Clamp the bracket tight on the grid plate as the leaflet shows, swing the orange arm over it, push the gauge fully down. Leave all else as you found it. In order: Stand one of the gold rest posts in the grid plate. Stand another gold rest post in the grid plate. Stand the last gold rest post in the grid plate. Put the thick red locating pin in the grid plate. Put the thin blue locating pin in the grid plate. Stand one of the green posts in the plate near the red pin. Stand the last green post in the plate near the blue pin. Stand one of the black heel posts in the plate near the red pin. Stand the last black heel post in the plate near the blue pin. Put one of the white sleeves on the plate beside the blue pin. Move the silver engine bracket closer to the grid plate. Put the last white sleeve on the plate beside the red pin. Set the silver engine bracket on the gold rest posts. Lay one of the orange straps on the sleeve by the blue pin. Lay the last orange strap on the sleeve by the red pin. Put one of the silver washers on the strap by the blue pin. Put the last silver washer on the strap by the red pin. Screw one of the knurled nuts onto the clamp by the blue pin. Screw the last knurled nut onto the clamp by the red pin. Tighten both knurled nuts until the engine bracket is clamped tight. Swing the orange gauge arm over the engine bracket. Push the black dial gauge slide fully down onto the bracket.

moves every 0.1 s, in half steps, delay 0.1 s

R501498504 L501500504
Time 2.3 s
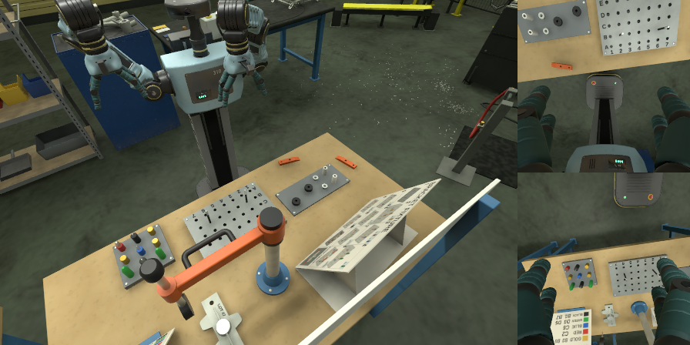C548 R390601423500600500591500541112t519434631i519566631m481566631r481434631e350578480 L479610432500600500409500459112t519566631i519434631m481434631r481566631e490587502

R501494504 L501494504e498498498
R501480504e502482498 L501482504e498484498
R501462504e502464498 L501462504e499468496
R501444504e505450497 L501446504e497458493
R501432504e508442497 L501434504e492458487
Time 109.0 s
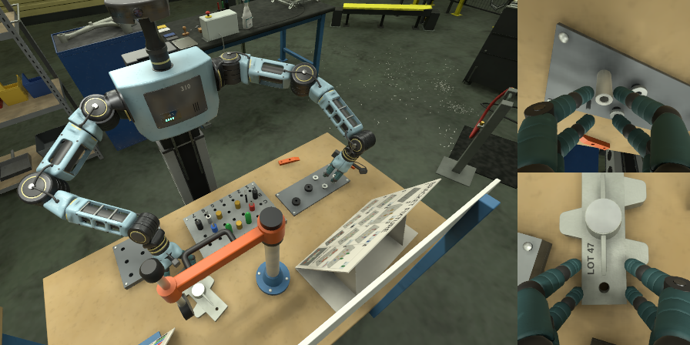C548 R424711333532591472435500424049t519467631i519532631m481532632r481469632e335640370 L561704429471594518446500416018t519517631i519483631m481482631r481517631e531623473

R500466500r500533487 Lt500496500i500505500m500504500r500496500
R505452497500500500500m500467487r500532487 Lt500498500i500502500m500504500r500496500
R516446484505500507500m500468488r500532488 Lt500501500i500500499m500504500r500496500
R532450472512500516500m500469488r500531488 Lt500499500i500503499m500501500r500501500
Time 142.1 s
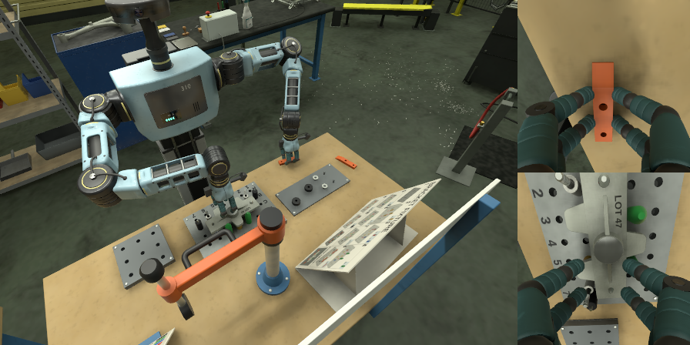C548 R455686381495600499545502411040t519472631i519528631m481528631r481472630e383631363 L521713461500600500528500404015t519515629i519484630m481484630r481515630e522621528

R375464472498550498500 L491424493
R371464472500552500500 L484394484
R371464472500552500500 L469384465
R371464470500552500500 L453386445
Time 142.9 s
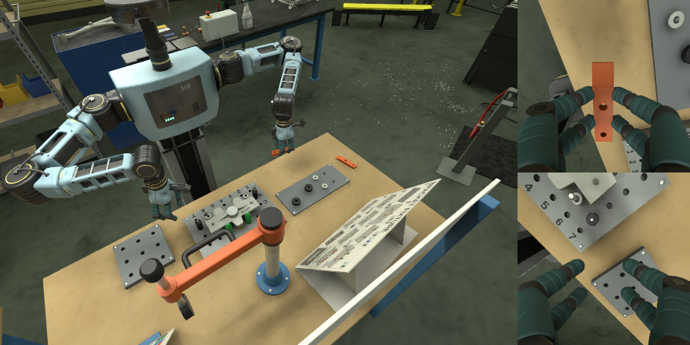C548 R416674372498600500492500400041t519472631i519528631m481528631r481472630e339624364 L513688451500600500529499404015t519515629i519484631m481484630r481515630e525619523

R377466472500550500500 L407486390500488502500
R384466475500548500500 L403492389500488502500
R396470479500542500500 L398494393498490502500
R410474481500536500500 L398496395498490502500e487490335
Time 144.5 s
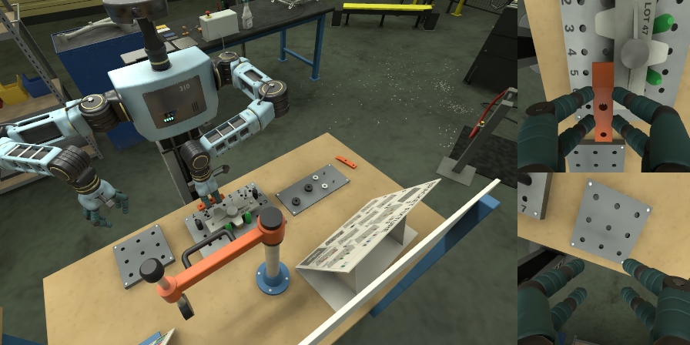C548 R377663362500600500442500419041t519472631i519528631m481528631r481472630e307614391 L444683384500600501552501415015t519515629i519484631m481484630r481515630e502616432

L483530490
Lt500475486i500540471m500540471
L500506502498500500500
hold
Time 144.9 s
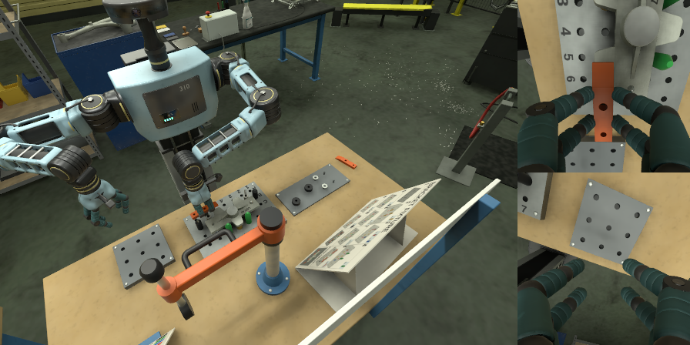C548 R378663362500600500442500419041t519472631i519528631m481528631r481472630e307614391 L439687380500600501554501416015t519515629i519484630m481484630r481515630e496619429

hold
hold
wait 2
R501498504 L503500505
hold
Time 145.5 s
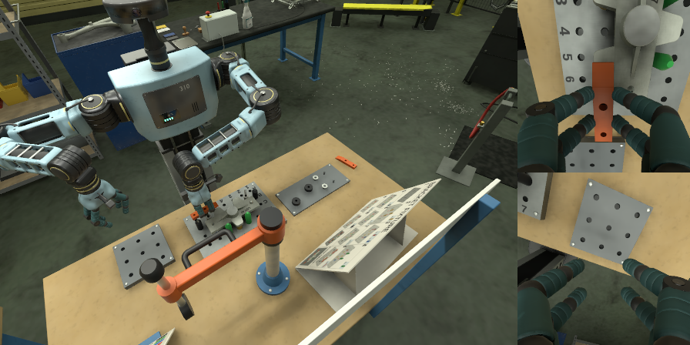C548 R378663362500600500442500419041t519472631i519528631m481528631r481472630e307614391 L439688380500600500554500416015t519515629i519484630m481484630r481515630e496619429

R501498504
L501498504
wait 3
L502500502500502502500
L502502502501504504500t500476487
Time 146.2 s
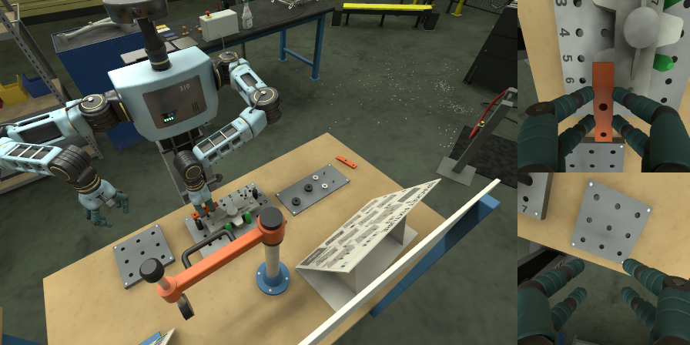C548 R378663362500600500442500419041t519472631i519528631m481528631r481472630e307614391 L439688381500600500554500416015t519515629i519484630m481484630r481515630e497619430

L502504502
L502506502
L502510502
L502512502
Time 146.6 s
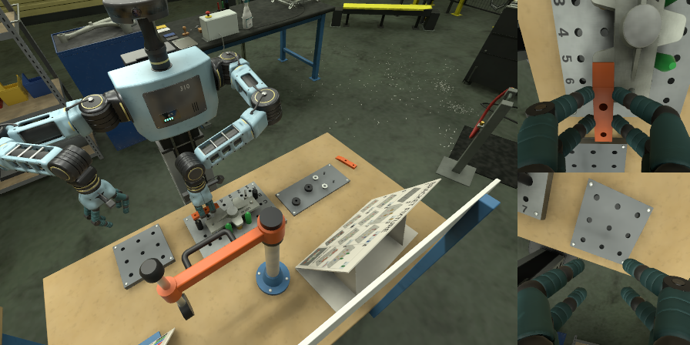C548 R378663362500600500442500419041t519472631i519528631m481528631r481472630e307614391 L440689380498600501552502415015t519515629i519484630m481484630r481515630e497620430

L500512502
L499512504
L501512504
L501512504
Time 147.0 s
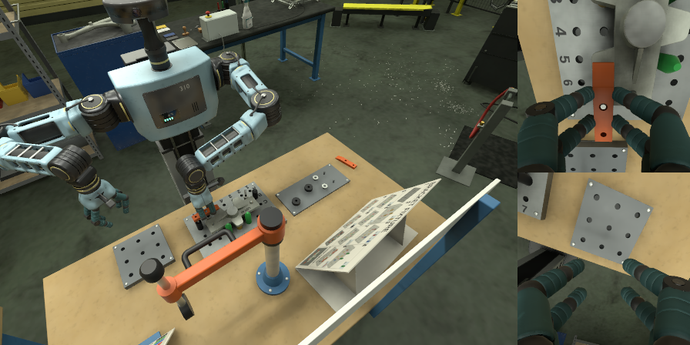C548 R378663362500600500442500419041t519472631i519528631m481528631r481472630e307614391 L440692380498600501552502415015t519515629i519484630m481484630r481515630e497621430

L502512502
L500512502
L500514502
L501512504
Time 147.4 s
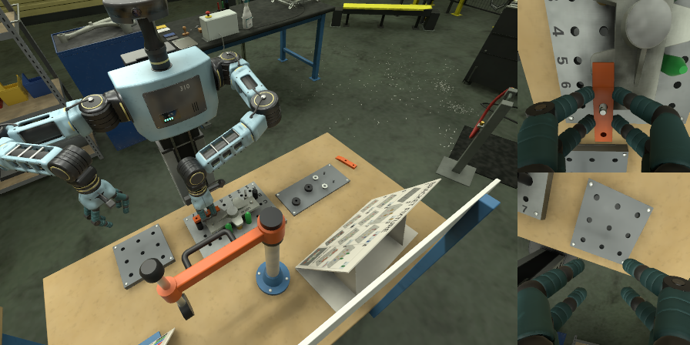C548 R378663362500600500442500419041t519472631i519528631m481528631r481472630e307614391 L440694380498600501552502415015t519515629i519484630m481484630r481515630e497623430

L501512504
L501512504
L502510502
hold
